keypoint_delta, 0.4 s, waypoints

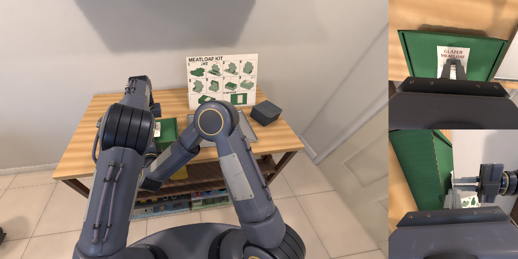R -190 530 443, -19 17 97, -4 -99 16, 0. L -201 532 515, 0 100 3, 99 0 15, 12. Base. Head -8 47. Camera 623, 0 73 68, 100 0 0

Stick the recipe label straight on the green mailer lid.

R500501500501499500501499500 L500511499500499499500499499 B500500500
